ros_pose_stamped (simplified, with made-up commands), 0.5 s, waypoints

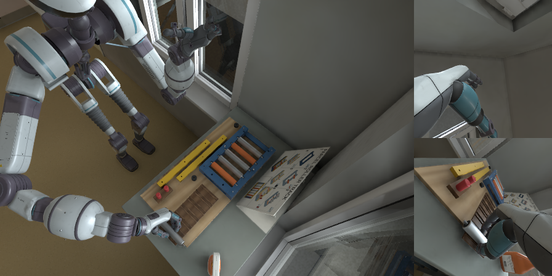R 822 -316 843, 47 -4 -88, 10 99 0, 23, tips 21 36 154, 29 81 154, 5 79 155. L 584 126 1449, 18 -66 73, -78 -55 -30, 119, tips 21 14 152, 30 -130 154, 6 -130 154. Base. Camera 1028 -362 1937, -29 39 -87, 78 62 2
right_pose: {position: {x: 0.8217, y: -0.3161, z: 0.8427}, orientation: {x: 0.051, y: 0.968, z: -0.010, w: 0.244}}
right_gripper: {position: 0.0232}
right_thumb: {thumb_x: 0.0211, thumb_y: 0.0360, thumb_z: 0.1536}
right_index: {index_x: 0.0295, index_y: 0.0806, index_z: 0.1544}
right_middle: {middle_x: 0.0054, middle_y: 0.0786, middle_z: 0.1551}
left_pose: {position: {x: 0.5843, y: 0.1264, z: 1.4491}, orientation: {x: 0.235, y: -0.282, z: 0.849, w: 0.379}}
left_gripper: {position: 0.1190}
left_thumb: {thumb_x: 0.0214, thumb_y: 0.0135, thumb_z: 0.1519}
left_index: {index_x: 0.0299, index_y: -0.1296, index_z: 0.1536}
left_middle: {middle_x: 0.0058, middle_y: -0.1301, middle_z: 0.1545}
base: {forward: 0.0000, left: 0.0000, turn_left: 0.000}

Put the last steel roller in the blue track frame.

right_pose: {position: {x: 0.8219, y: -0.3161, z: 0.8588}, orientation: {x: 0.051, y: 0.969, z: -0.011, w: 0.243}}
right_gripper: {position: 0.0050}
right_thumb: {thumb_x: 0.0232, thumb_y: 0.0567, thumb_z: 0.1473}
right_index: {index_x: 0.0295, index_y: 0.0671, index_z: 0.1502}
right_middle: {middle_x: 0.0063, middle_y: 0.0710, middle_z: 0.1517}
left_pose: {position: {x: 0.5847, y: 0.1262, z: 1.4491}, orientation: {x: 0.235, y: -0.282, z: 0.849, w: 0.379}}
left_thumb: {thumb_x: 0.0213, thumb_y: 0.0135, thumb_z: 0.1519}
left_index: {index_x: 0.0299, index_y: -0.1295, index_z: 0.1536}
left_middle: {middle_x: 0.0058, middle_y: -0.1300, middle_z: 0.1545}
base: {forward: 0.0000, left: 0.0002, turn_left: 0.000}
